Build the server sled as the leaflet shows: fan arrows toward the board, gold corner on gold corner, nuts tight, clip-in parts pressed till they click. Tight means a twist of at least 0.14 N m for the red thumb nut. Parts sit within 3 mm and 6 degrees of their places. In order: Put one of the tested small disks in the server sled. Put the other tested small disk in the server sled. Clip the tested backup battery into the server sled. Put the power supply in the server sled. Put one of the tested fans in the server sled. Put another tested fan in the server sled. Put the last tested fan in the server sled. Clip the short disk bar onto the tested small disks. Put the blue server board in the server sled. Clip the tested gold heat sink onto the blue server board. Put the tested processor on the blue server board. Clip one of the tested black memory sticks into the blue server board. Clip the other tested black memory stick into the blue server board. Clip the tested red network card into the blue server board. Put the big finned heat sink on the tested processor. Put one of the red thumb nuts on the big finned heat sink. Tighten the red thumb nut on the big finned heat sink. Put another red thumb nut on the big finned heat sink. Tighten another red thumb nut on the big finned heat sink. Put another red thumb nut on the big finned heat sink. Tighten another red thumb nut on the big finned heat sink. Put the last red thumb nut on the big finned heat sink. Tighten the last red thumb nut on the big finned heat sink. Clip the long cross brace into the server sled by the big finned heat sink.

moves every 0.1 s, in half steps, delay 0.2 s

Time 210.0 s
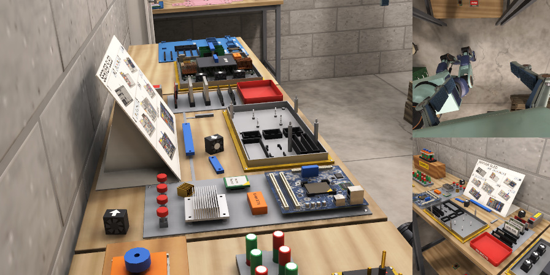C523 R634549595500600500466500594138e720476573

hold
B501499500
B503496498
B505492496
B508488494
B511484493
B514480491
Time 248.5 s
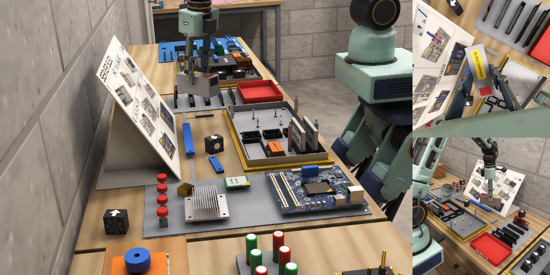C523 R488582570491599509569500572043e570473586

R568512396502540499500
R567514394503538501500
R565518395501536502500
R561524396501534502500
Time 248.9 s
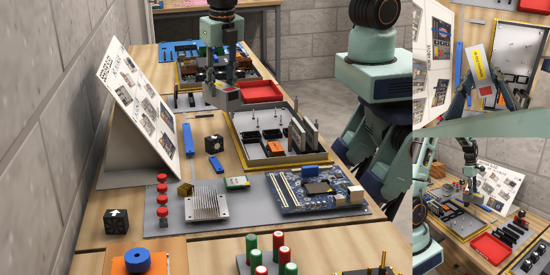C523 R506585545495599513590499544043e575472575

R552534400501530502500
R546544410503526501500
R529548441501518502500e486532458
R512544473499510503500
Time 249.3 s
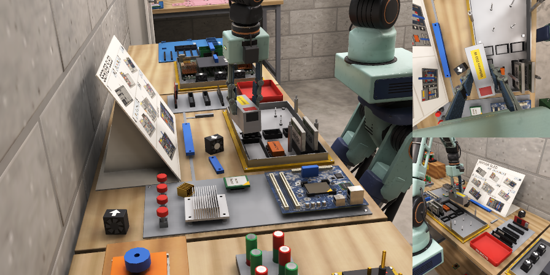C523 R519591523497599516598499520043e577477562

R502526495498506501500
hold
R500496500
hold
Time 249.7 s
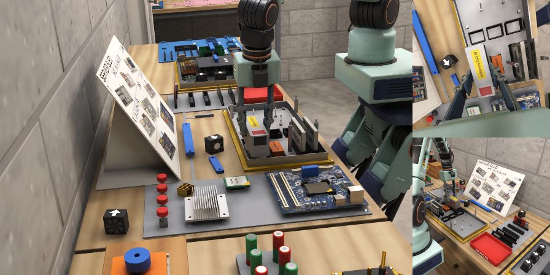C523 R523600514498598517599500511043e574482555

hold
R500502500
R501506497499498498500
R501508497
R500508500
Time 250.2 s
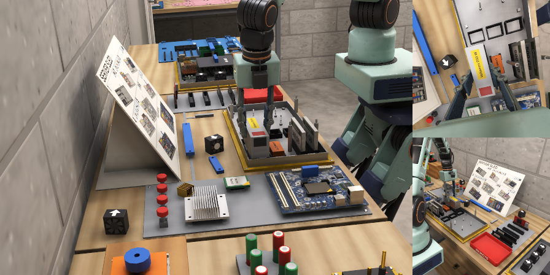C523 R523602514498599517599500510043e574482555

R501508502
R501508502
R500508500
R500508500
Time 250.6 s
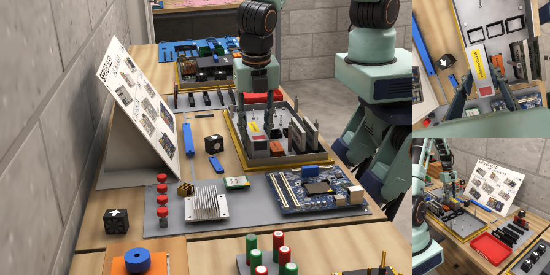C523 R523604514499599517599499511043e573483554

R500508500
R500506500
hold
R500500500500500500500
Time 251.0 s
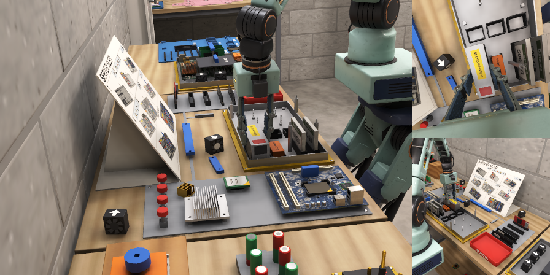C523 R523606514499599517599499511043e572484553

hold
hold
R500498500
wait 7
R500500500500500500512
hold
hold
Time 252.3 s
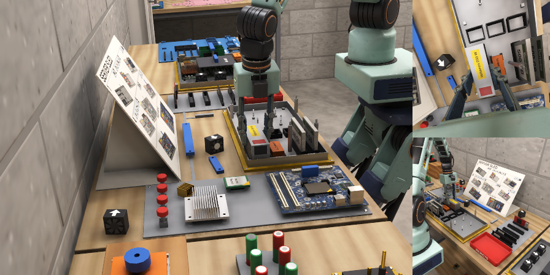C523 R523606514499599517599500511043e572484553

hold
R500498500
R500484500
R500466500500498500500
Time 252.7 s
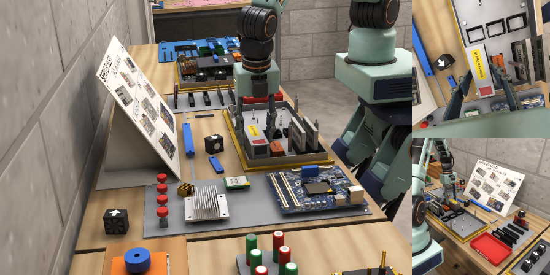C523 R523606514499599517599500510055e572484553

R492442508499490498500
R481426521498478496504
R455434551495460493500
R434454577494444492500
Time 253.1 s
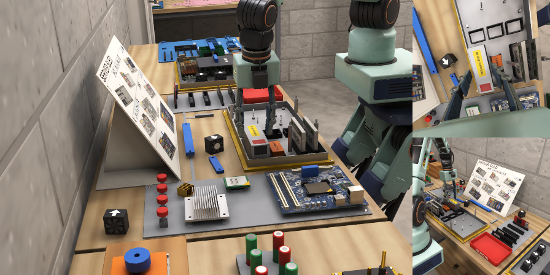C523 R523599514498599517599499514055e574481556

R426474596494436492500
R429486601494430492500
R431492602492424492500
R431496602493418494500
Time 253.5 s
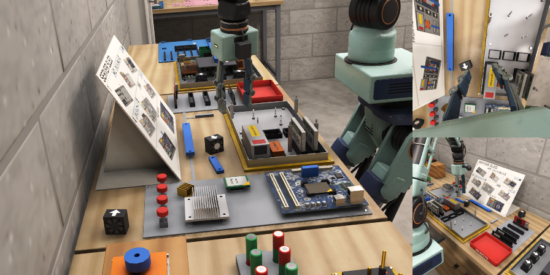C523 R510588529498599512587496550059e572476569

R432498604492416497500
R431500602492416497500
R430500603493414499500
R428502599494412501500e462524578
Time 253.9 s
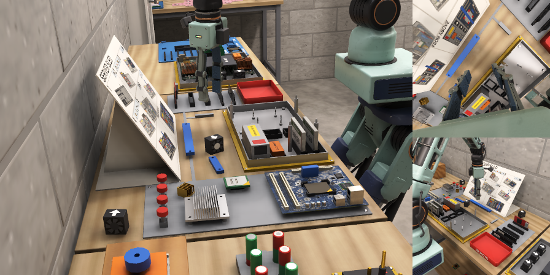C523 R495587552497600504543497590059e566476584

R424502599493412503500
R420504596493414505500
R415506590494416507500
R412510587495418509500
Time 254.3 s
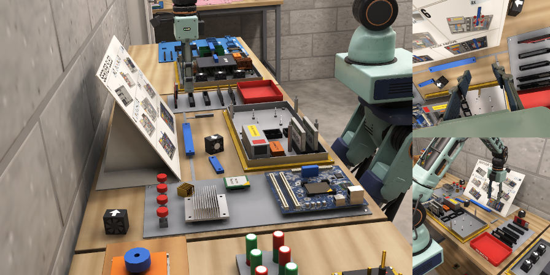C523 R479587574497600496480503598059e557481601

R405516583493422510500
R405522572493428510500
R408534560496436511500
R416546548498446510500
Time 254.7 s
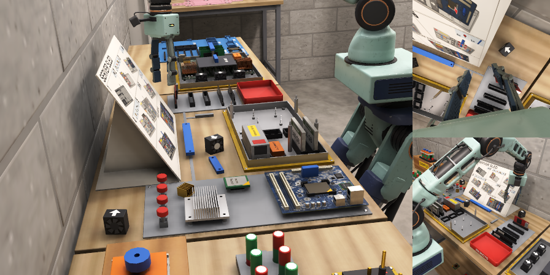C523 R459589593496599489427505568059e546496615

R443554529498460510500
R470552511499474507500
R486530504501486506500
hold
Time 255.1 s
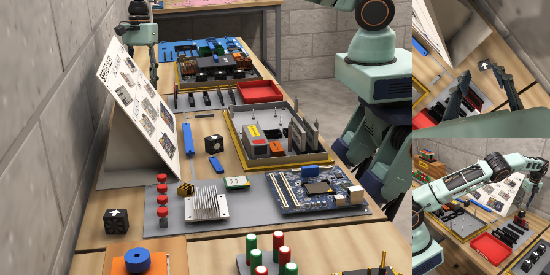C523 R443599604496598483406502534059e533521617

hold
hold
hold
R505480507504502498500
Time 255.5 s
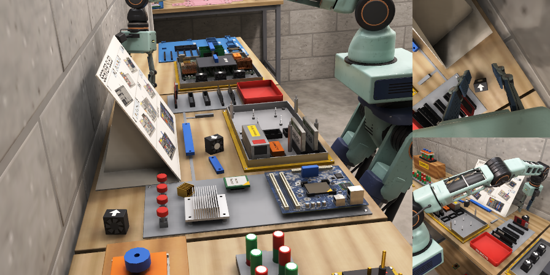C523 R441602604495598483404500528059e532524617

R513462519509502496500
R529472540517504495500
R538500556521504493500
R530522548517504495500
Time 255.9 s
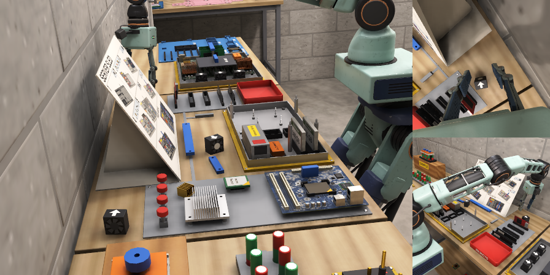C523 R442598606496599486404500529059e533521617

R516534526511502495500
R506526508
R500510500502500499500
hold
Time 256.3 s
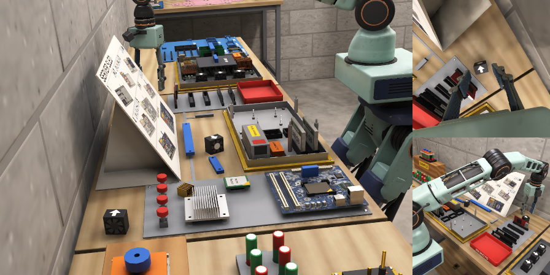C523 R448602616499600498405500531059e535516618

hold
R500508500
R503518501
R503524501
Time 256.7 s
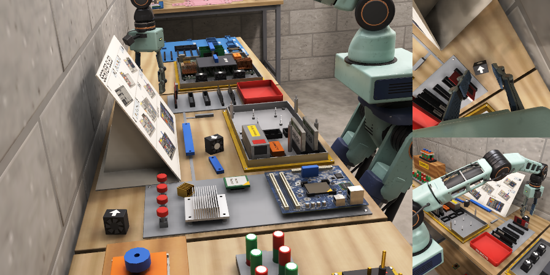C523 R448603616500600499405500531059e535517618

R500522500
R500518500
R500512500
hold
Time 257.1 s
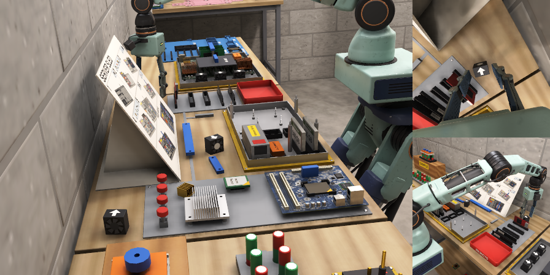C523 R448607616500600499405500531059e534518618

hold
R500500500500500500472
hold
hold
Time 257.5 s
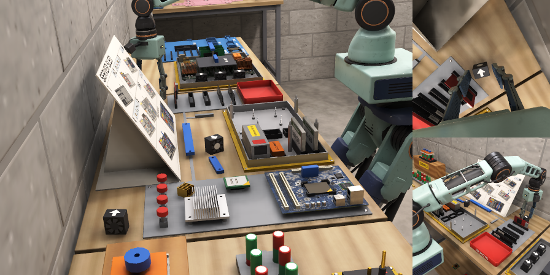C523 R448609616500600499405500531060e534518619

hold
hold
hold
hold
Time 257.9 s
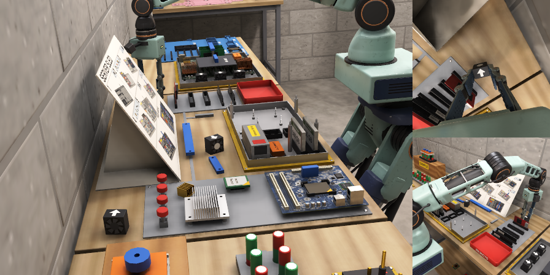C523 R448609616500600499405500531039e534518619

hold
R500498500500500500490
hold
hold
hold
